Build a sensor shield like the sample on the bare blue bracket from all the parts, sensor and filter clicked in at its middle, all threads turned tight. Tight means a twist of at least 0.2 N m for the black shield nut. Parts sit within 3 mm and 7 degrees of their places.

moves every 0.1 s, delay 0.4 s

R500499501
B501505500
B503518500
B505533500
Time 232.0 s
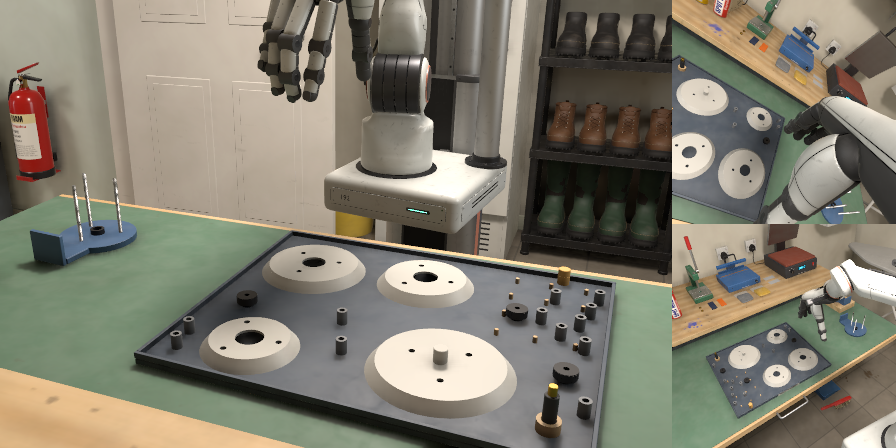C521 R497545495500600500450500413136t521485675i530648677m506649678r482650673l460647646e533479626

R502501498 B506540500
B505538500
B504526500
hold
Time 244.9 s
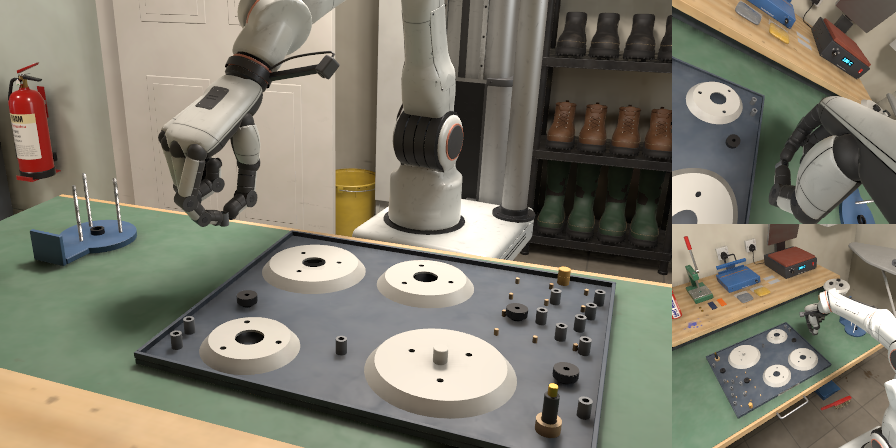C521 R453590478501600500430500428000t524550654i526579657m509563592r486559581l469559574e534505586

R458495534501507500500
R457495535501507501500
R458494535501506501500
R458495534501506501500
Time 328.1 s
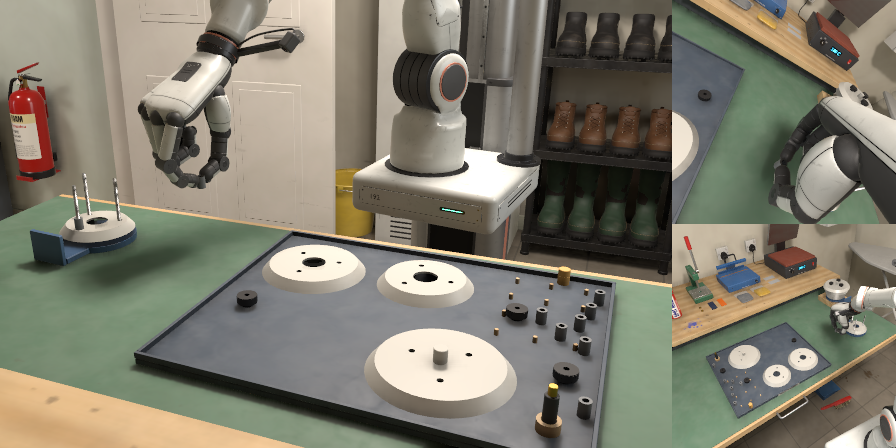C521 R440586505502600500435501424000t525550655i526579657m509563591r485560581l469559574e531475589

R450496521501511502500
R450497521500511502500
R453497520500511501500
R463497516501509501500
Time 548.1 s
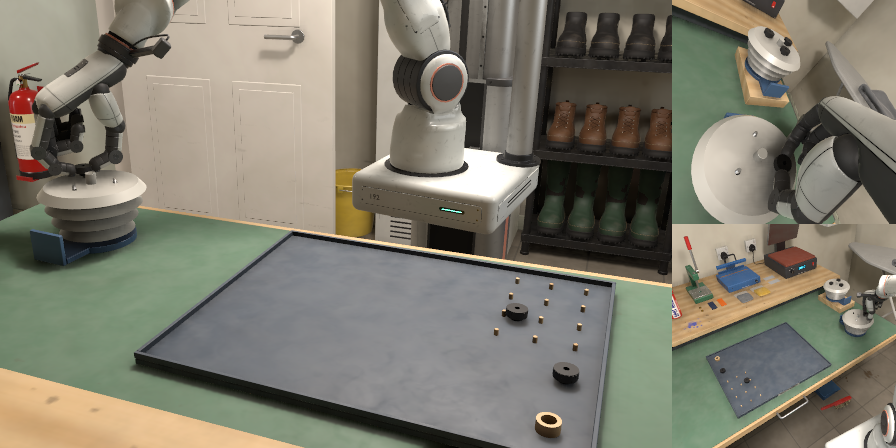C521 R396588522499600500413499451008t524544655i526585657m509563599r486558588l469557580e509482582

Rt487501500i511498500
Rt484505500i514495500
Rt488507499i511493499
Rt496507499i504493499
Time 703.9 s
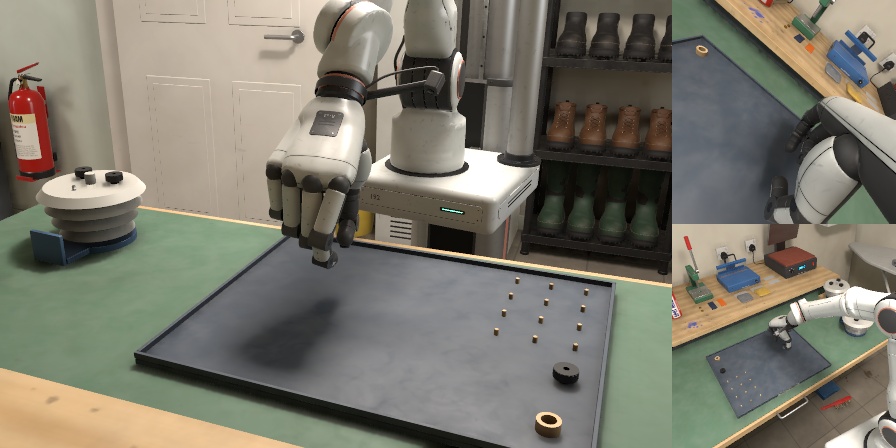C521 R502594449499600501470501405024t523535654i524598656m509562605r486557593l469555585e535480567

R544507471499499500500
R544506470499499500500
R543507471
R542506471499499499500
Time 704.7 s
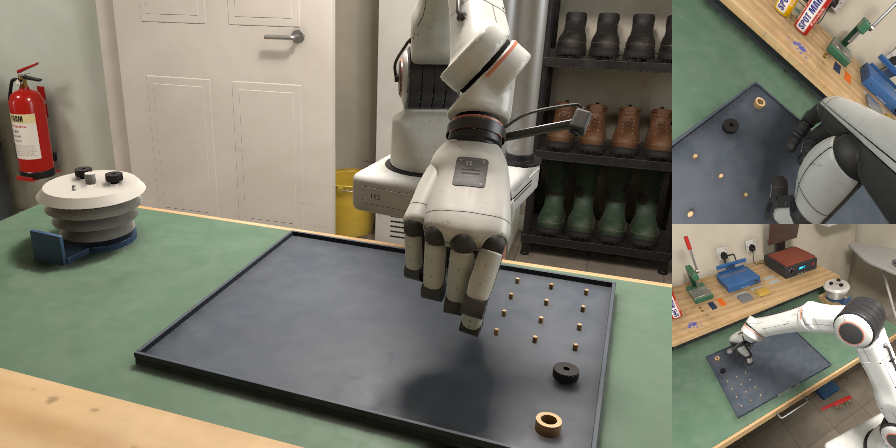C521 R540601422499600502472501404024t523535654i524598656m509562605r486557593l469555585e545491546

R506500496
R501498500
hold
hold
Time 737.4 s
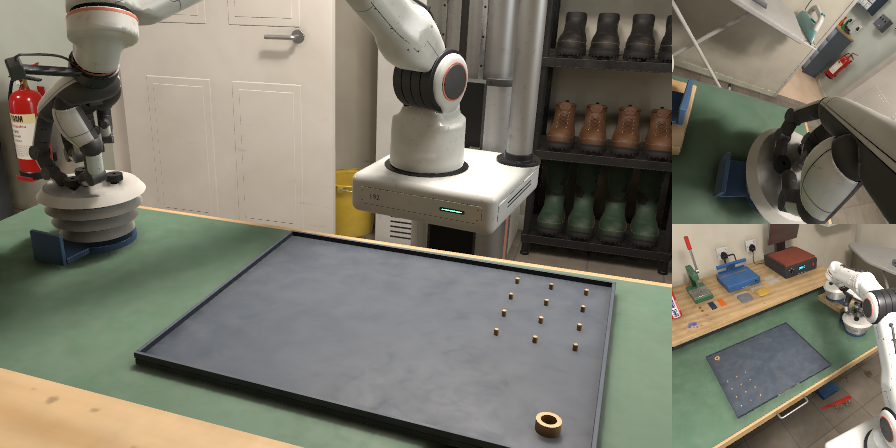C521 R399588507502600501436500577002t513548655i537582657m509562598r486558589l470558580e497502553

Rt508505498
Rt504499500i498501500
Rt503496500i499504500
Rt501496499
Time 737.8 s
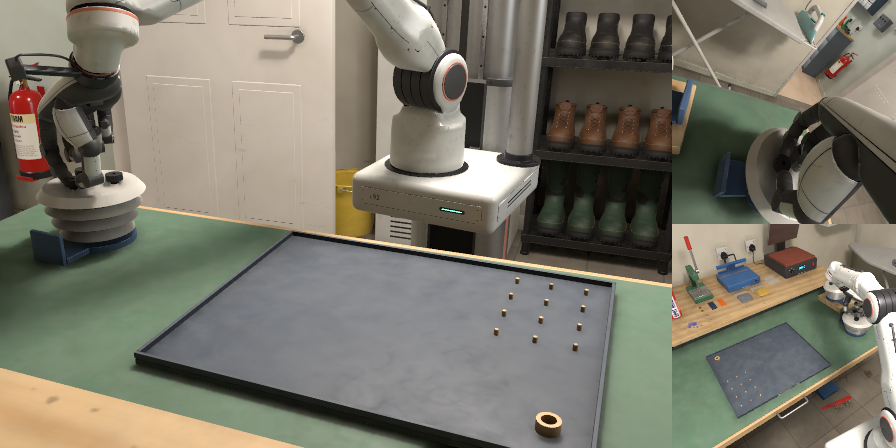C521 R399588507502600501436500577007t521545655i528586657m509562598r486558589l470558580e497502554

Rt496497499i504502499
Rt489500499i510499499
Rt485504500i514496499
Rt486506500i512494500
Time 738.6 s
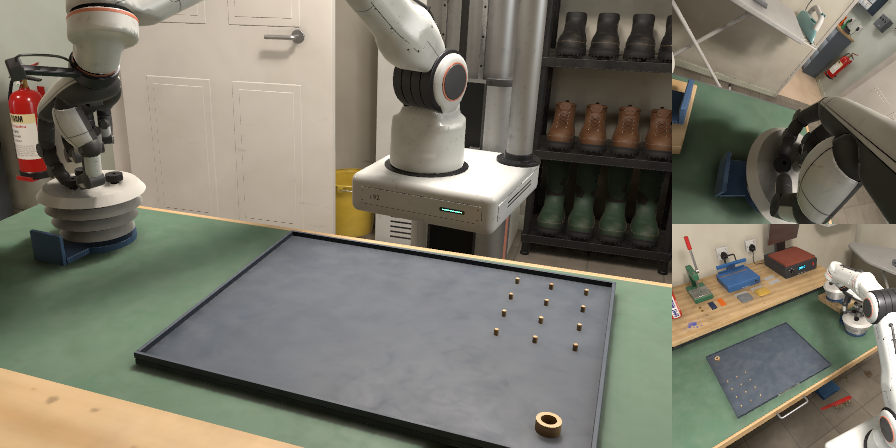C521 R399588507502600501436500577011t514543654i537587656m509562598r486558589l470558580e497502553

Ri496495498
Rt506503499i495496497
Rt507502499i494496497
Rt509502498i494496497
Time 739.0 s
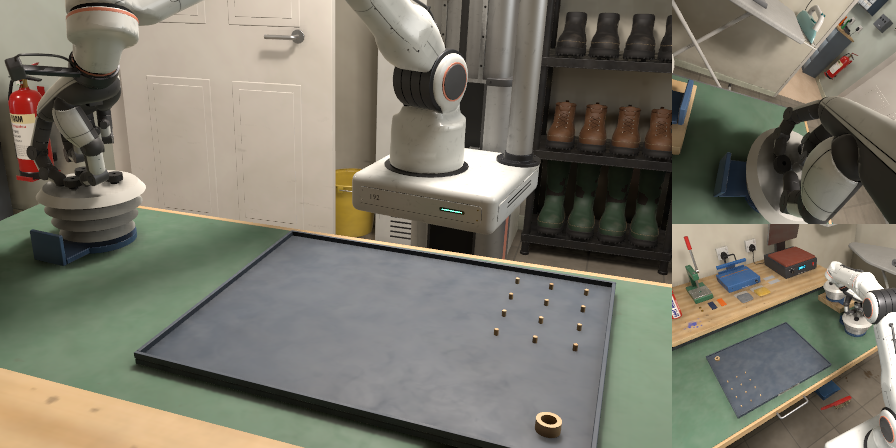C521 R399588507502600501436500577001t511550654i540581657m509562598r486558589l470558580e497502553

Rt509502498i493496497
Rt510503498i494496497
Rt509504498i494495497
Rt508505498
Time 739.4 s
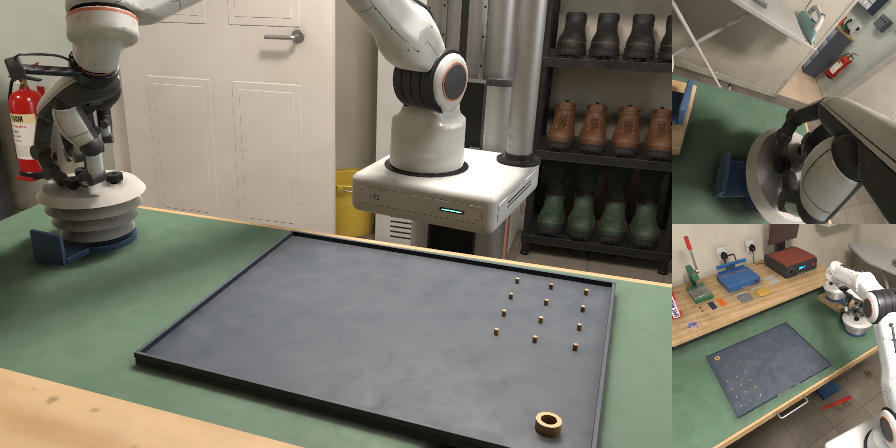C521 R399588507502600501436500577003t514548655i535583657m509562598r486558589l470558580e497502553

Rt504499500i497500500
Rt503497500i499503500
R500499500t502495500i499504500
Rt498496500i501503499
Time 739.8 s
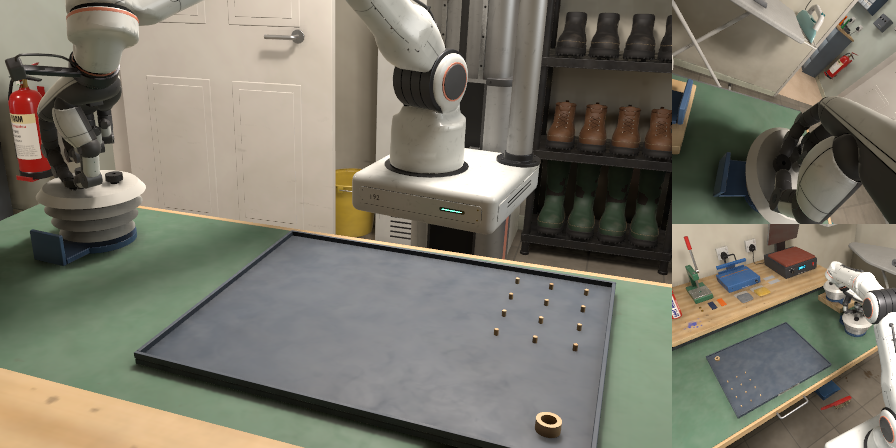C521 R399588507502600501436500577007t523545654i527585657m509562598r486558589l470558580e497502553

Rt491498500i507501499
Rt486503500i513497500
Rt485506500i514495500
Rt490507500i509494500
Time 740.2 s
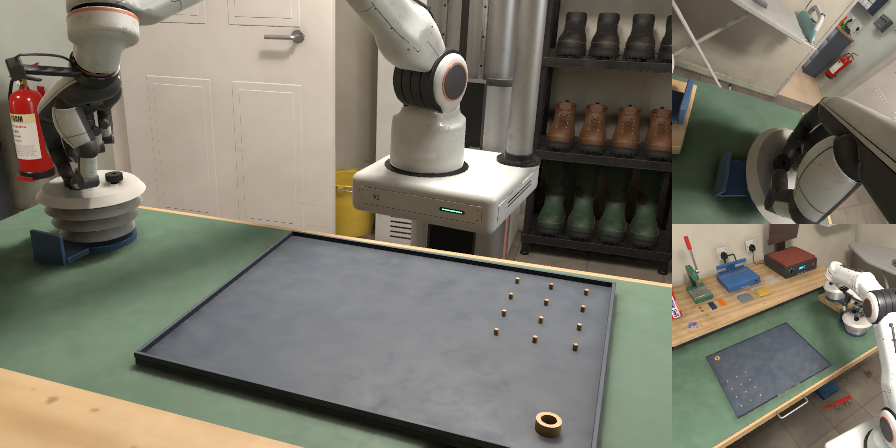C521 R399588507502600501436500577013t527541654i525589657m509562598r486558589l470558580e497502553

Rt498507499i502493499
Rt504508499i497492498
Rt505508499i495492498
Rt505504499i496495498
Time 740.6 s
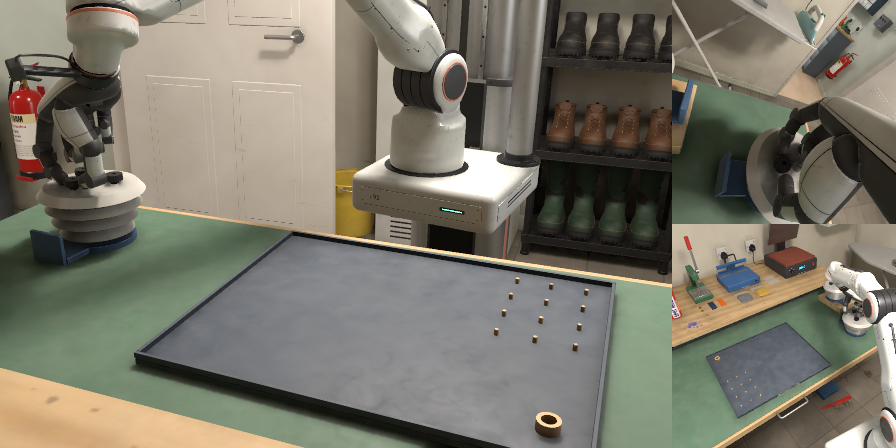C521 R399588507502600501436500577008t511544655i539586657m509562598r486558589l470558580e497502553

Rt505503499i495496498
Rt507502499i495497498
Rt508502499i494497498
Rt509502498i494497497
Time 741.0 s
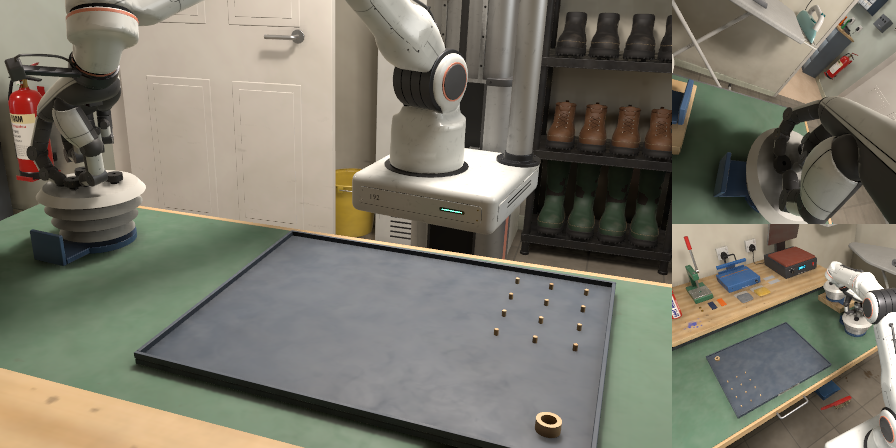C521 R399588507502600501436500577000t511550655i539580657m509562598r486558589l470558580e497502553

Rt509503498i493497497
Rt509504498i493496497
Rt508505498
Rt507505498
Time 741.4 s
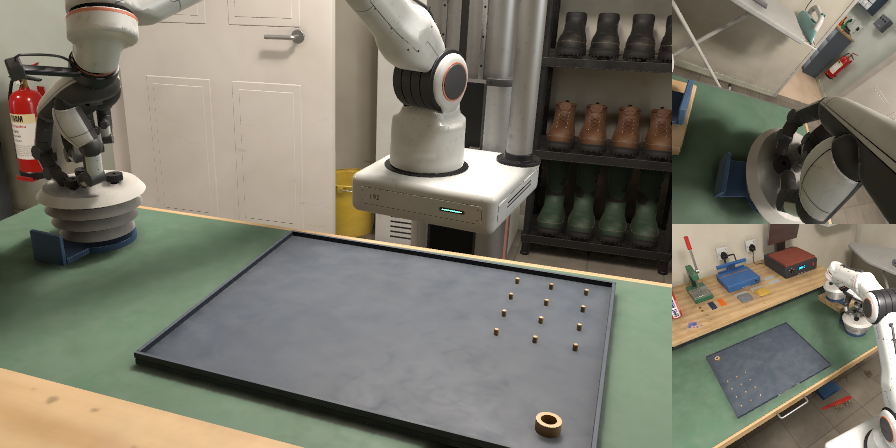C521 R399588507502600501436500577004t516547655i534583657m509562598r486558589l470558580e497502553

Rt504498500i499501500
Rt502495500i499504500
Rt500495500i499505500
Rt494497500i504503500
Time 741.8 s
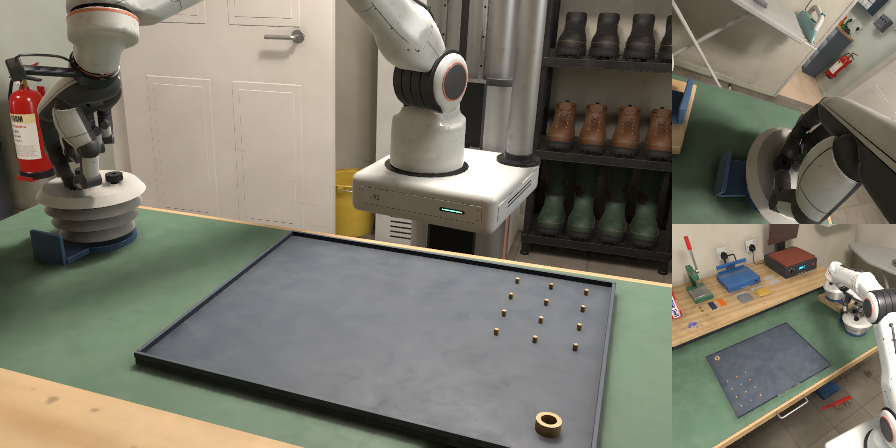C521 R399588507502600501436500577007t524545655i526585657m509562598r486558589l470558580e497502553

Rt488501500i511499500
Rt485505500i515495500
Rt488507499i512493499
Rt495507499i505493499
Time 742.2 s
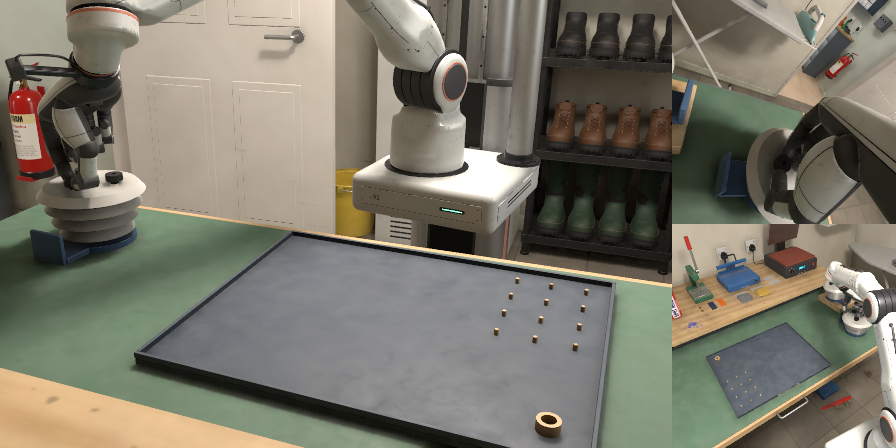C521 R399588507502600501436500577014t526540655i525590657m509562598r486558589l470558580e497502553

Rt501508499i498493498
Rt505508499i495493498
Rt505505500
Rt505503499i496496498
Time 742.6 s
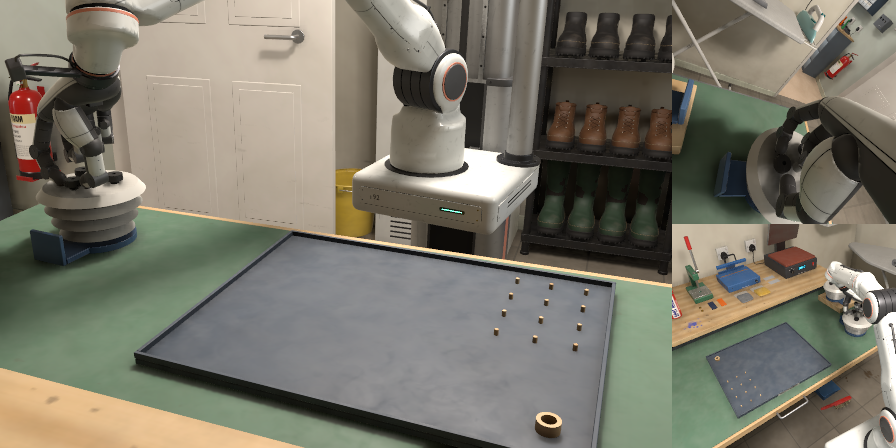C521 R399588507502600501436500577006t510545654i541584656m509562598r486558589l470558580e497502553

Rt506502499i496496498
Rt507501499i494497498
Rt509502499i494497498
Rt510502498i493497498
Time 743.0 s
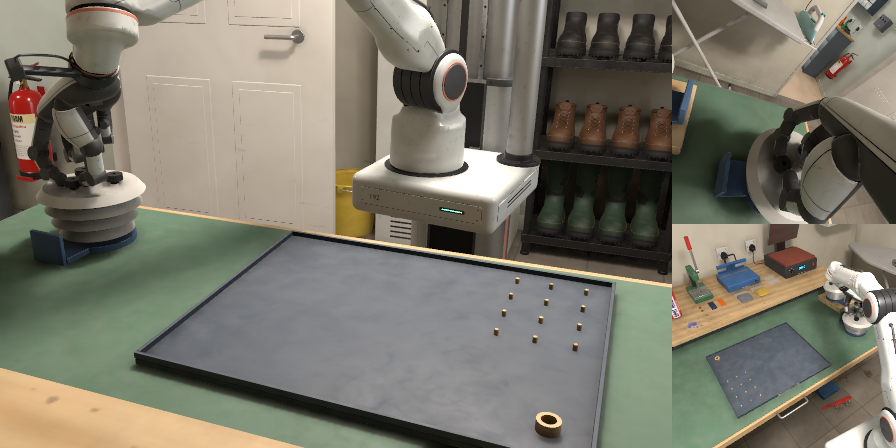C521 R399588507502600501436500577000t512551655i539581656m509562598r486558589l470558580e497502553

Rt510503498i494496498
Rt509504497i494496497
Rt507506498
Rt504500500i497501500
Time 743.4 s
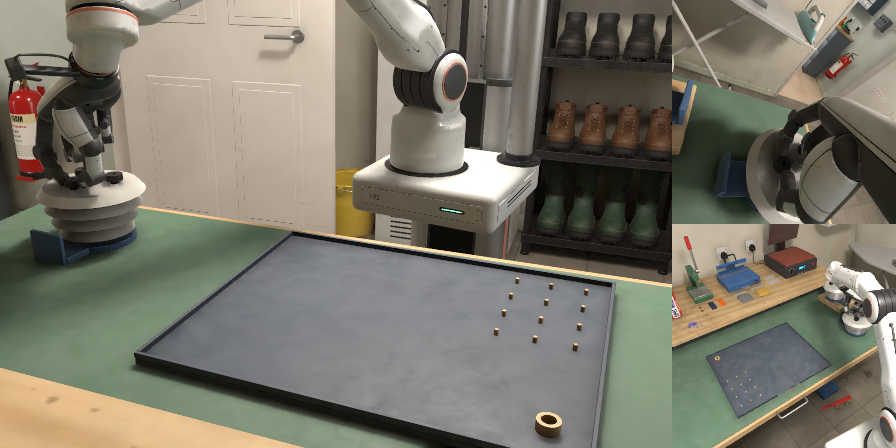C521 R399588507502600501436500577005t517547655i533584657m509562598r486558589l470558580e497502553

Rt503497500i499503500
Rt502496500i499504500
Rt498497499i503503499
Rt491499500i509501500
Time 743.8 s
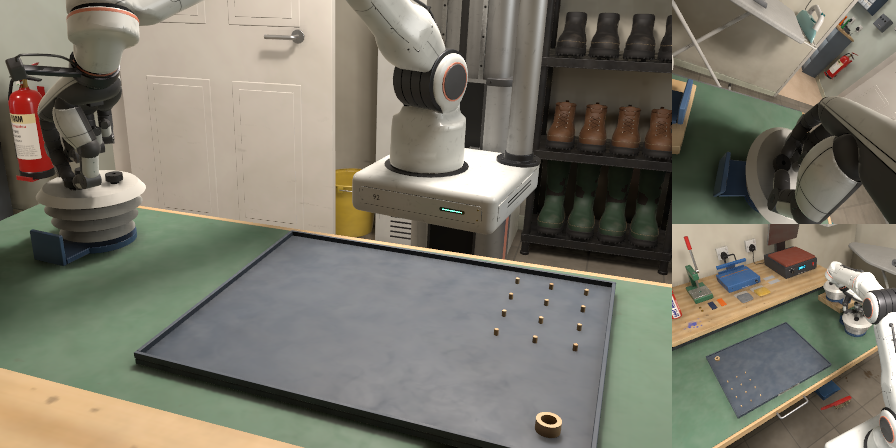C521 R399588507502600501436500577008t524544655i525585657m509562598r486558589l470558580e497502553

Rt485503500i514497500
Rt485506500i513494500
Rt491507500i507493500
Rt499507499i500493499
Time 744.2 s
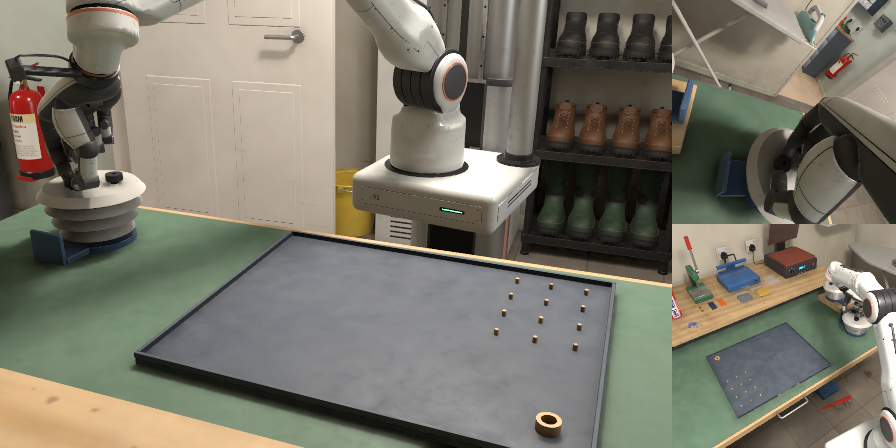C521 R399588507502600501436500577014t525541655i527590656m509562598r486558589l470558580e497502553

Rt504508499i496493498
Rt505507499i495493498
Rt505504499i496495498
Rt506503499i496496498
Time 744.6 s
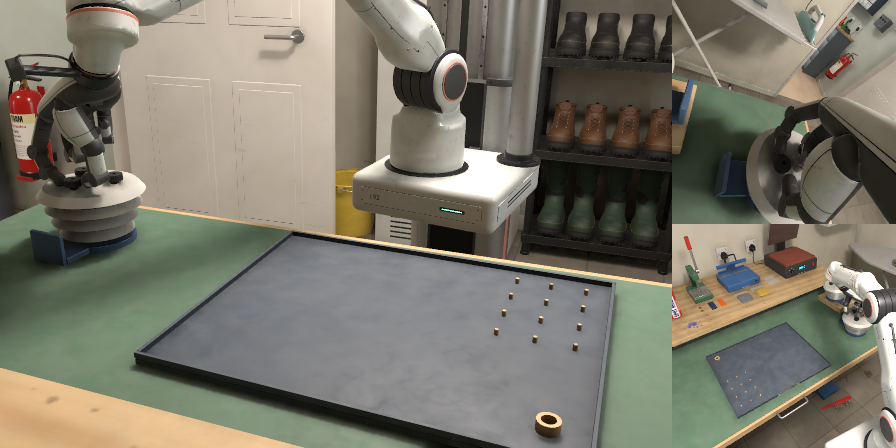C521 R399588507502600501436500577005t509547655i541583657m509562598r486558589l470558580e497502553

Rt507502498i495497497
Rt508502498i494497497
Rt509502498i493497497
Rt510503498i493496497
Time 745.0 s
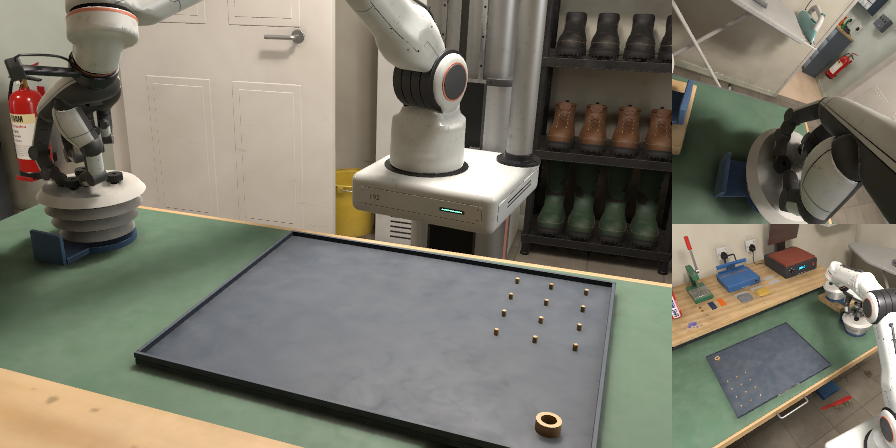C521 R399588507502600501436500577001t512550655i538581657m509562598r486558589l470558580e497502553

Rt510504498i494495497
Rt509505498i496495498
Rt507506498
Rt504498500i499502500
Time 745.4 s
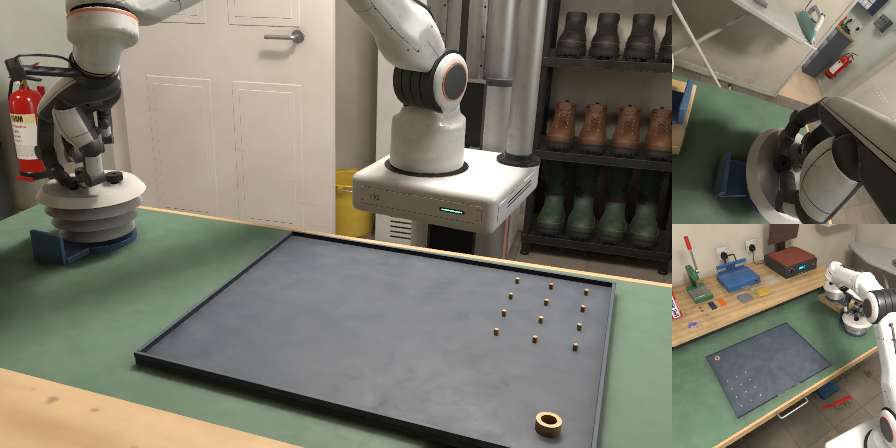C521 R399588507502600501436500577006t517546655i531585657m509562598r486558589l470558580e497502553

Rt502495500i499505500
Rt500495500i501504500
Rt493498500i506502500
Rt487502500i512498500
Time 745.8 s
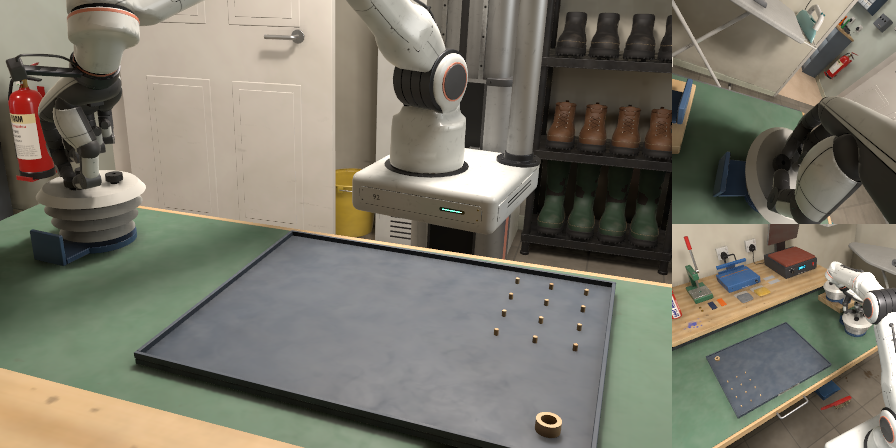C521 R399588507502600501436500577008t525544655i525586657m509562598r486558589l470558580e497502554

R501499501t484506500i514495500
Rt489507500i510493499
Rt496507499i503493498
Rt503507499i498493498
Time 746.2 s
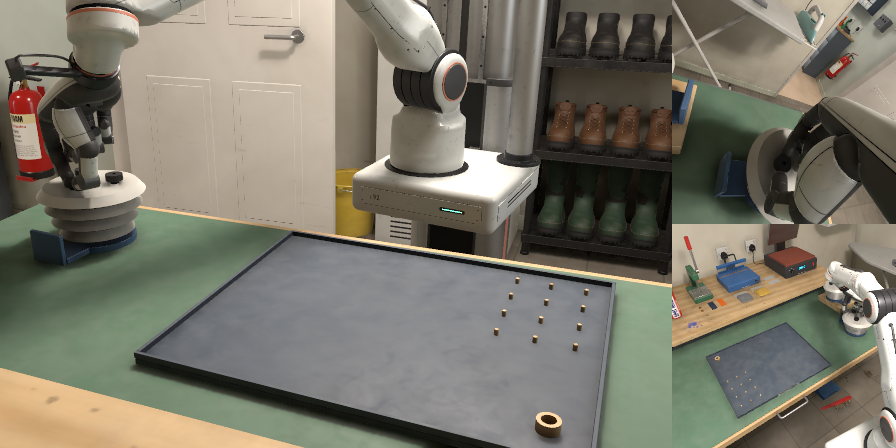C521 R399588507502600501436500577015t522540655i529590657m509562598r486558589l470558580e497502553

Rt505508498i495492498
Rt506505499i496494498
Rt506503499i496495498
Rt507502499i495496498
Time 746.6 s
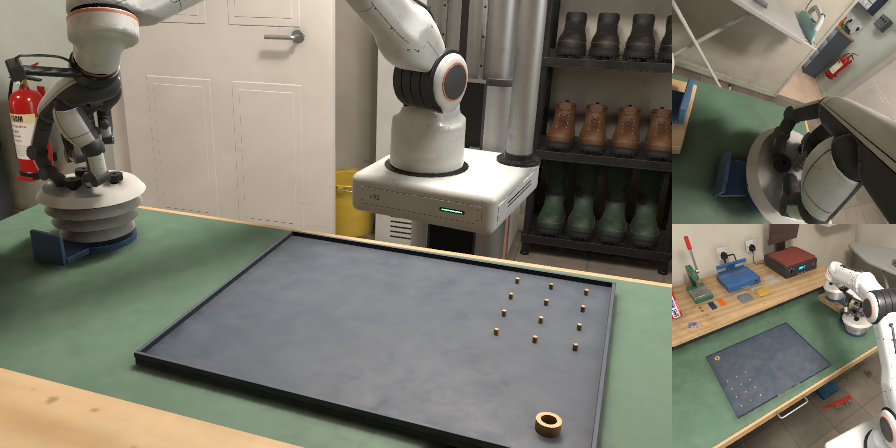C521 R399588507502600501436500577003t509548654i541583656m509562598r486558589l470558580e497502553

Rt508502498i494496497
Rt509502498i493497497
Rt510503498i493496497
Rt510504498i493496497
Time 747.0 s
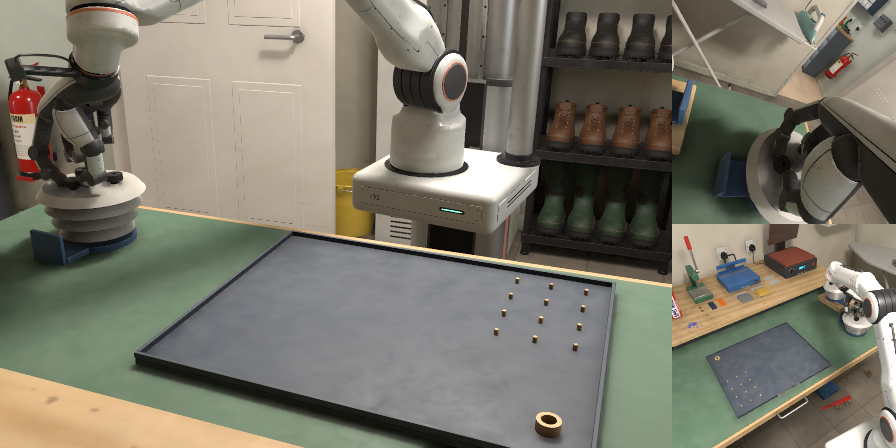C521 R399588507502600501436500577001t512549655i539582657m509562598r486558589l470558580e497502553

Rt509505498i495495497
Rt507505498i497494498
Rt503499500i498500500
Rt502496500i499504500
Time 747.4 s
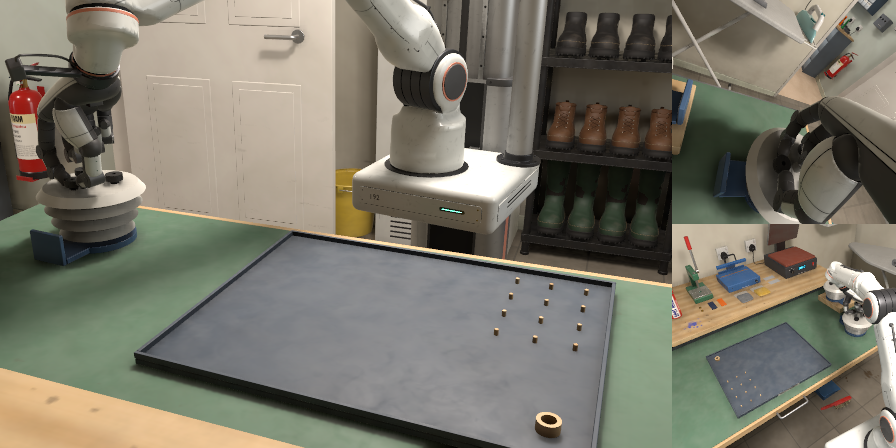C521 R399588507502600501436500577007t520546655i530585657m509562598r486558589l470558580e497502554

Rt501495500
Rt496497499i504503499
Rt489500500i510500500
Rt484504500i514496500
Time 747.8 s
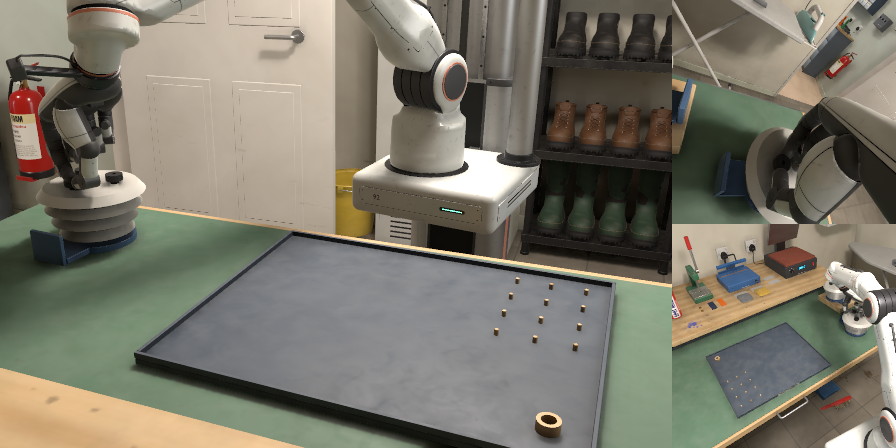C521 R399588507502600501436500577009t526544655i525586657m509562598r486558589l470558580e497502553

Rt486506500i512494500
Rt493507499i506493499
Rt501507499i500493498
Rt505508499i496492498
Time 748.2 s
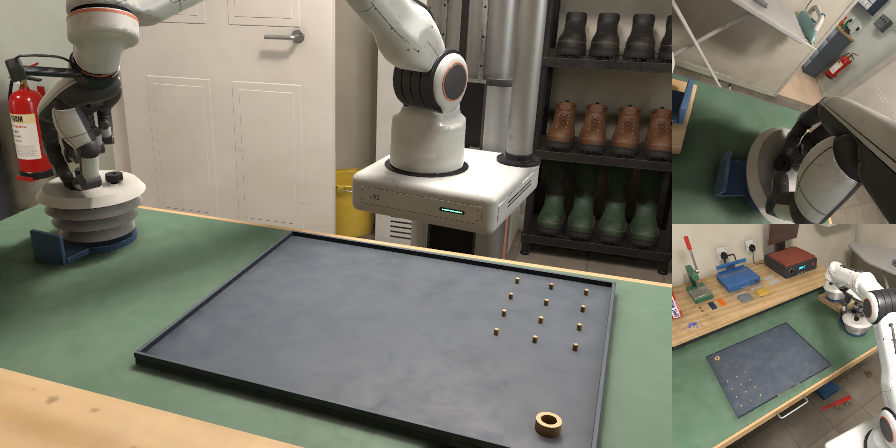C521 R399588507502600501436500577013t519541655i532589657m509562598r486558589l470558580e497502553

Rt506506500i495494499
Rt505503500
Rt505502499i495496498
Rt507502498i495497497
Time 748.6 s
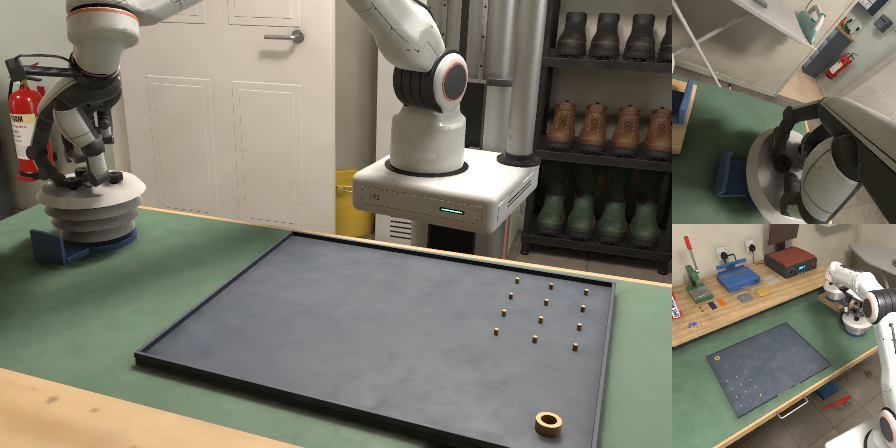C521 R399588507502600501436500577001t510549654i540581656m509562598r486558589l470558580e497502553

Rt508502498i494497497
Rt509502498i493497497
Rt509503498i493496497
Rt509504498i494495497
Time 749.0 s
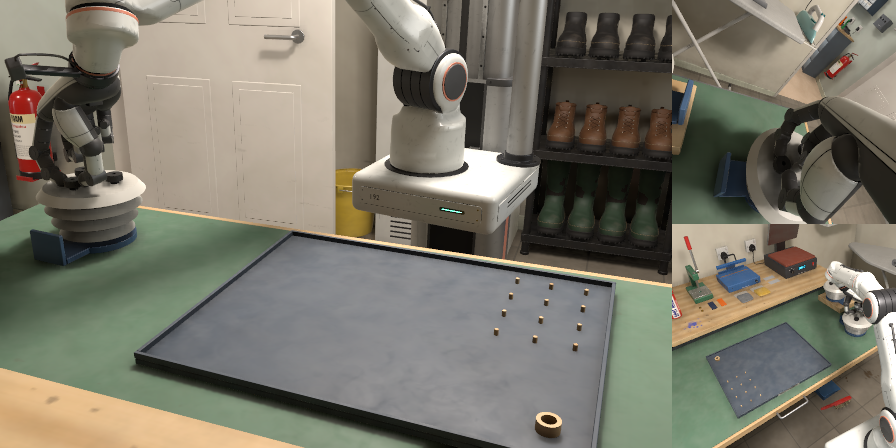C521 R399588507502600501436500577001t513549655i537582657m509562598r486558589l470558580e497502553

Rt508505498i496495498
Rt505499500i498500500
Rt503497500i499503500
Rt501495500i499505500
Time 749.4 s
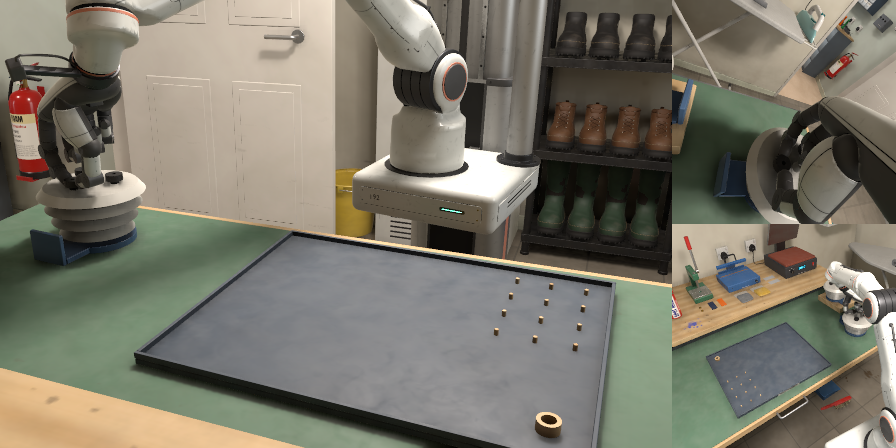C521 R399588507502600501436500577007t521545655i529585657m509562598r486558589l470558580e497502553

Rt498496500i501503499
Rt491498500i507501500
Rt486503500i513497500
Rt485506500i515494500
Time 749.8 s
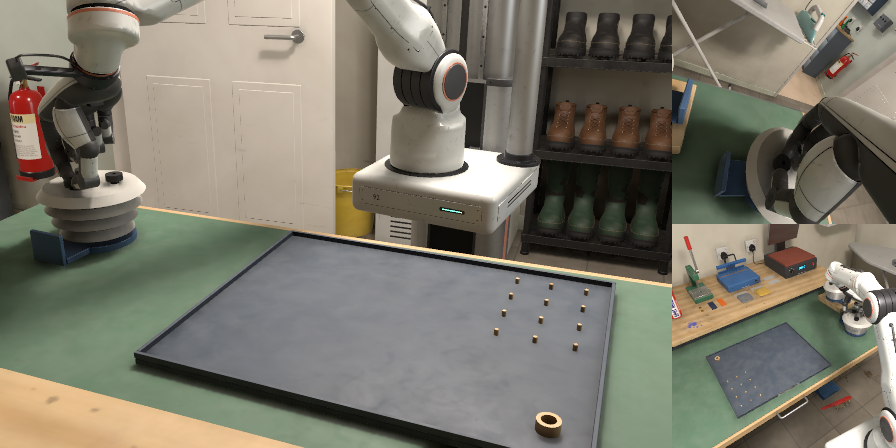C521 R399588507502600501436500577010t527543655i525587657m509562598r486558589l470558580e497502553

Rt490507500i509494500
Rt498507500i502493499
Rt503508499i496493498
Rt506508499i495493498
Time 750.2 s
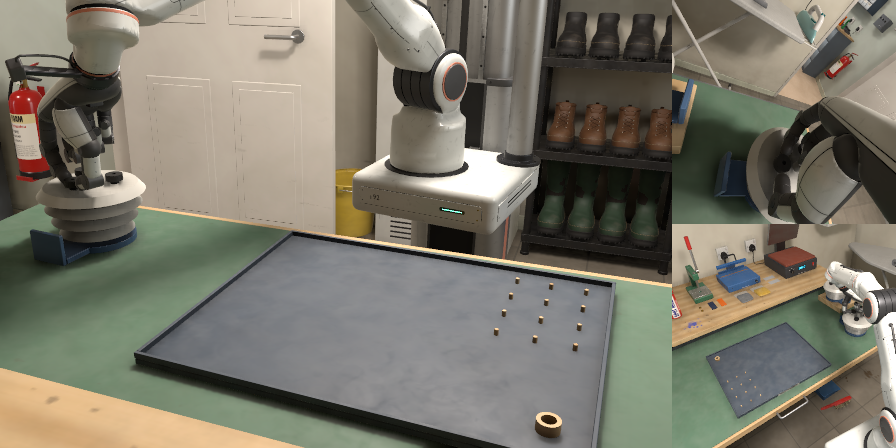C521 R399588507502600501436500577012t515542655i535588657m509562598r486558589l470558580e497502553

Rt505504499
Rt505503499i496496498
Rt506502498i495497497
Rt508501498i494497497
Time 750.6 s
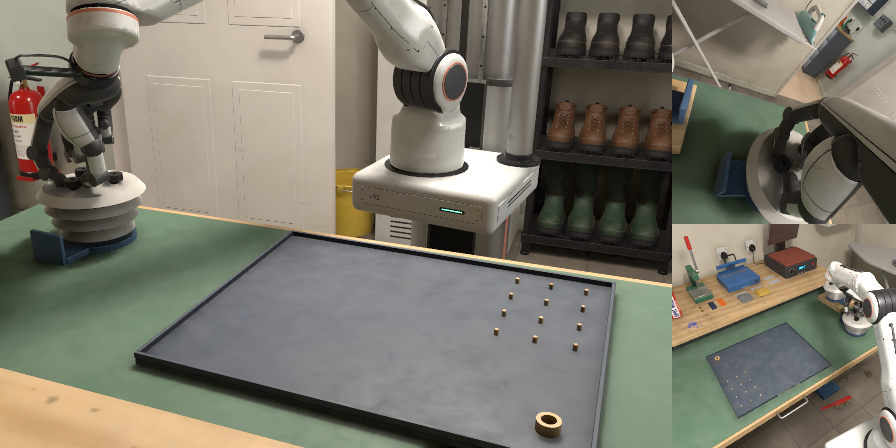C521 R399588507502600501436500577000t511550655i539581656m509562598r486558589l470558580e497502553

Rt509502498i493497497
Rt509502498i493496497
Rt510504498i494496498
Rt509505498i496495498
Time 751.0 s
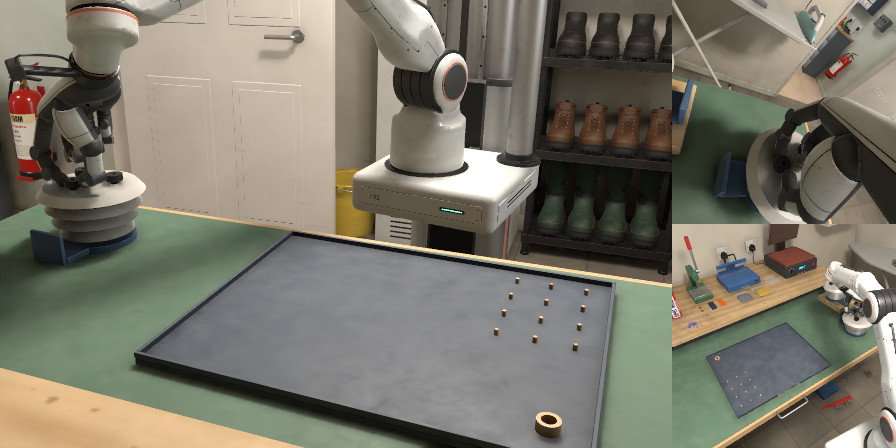C521 R399588507502600501436500577002t514549655i536582657m509562598r486558589l470558580e497502553

Ri498495498
Rt503499500i498501500
Rt502496499i499504499
Ri500504499
